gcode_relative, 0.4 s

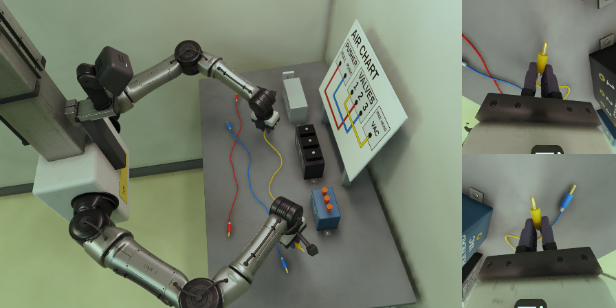R 595 -311 72, 8 -11 -99, -81 -59 0, 13. L 627 162 68, 9 10 -99, 73 -69 0, 13. Base. Camera 463 -695 1141, 0 58 -81, 98 -17 -12

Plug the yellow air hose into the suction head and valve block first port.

T1 G91 G1 X2.4 Y37.4 Z4.6 A0.0 B0.0 C15.1 S0.5
T2 G91 G1 X1.3 Y-30.9 Z4.4 A0.0 B-0.2 C-15.5 S0.0
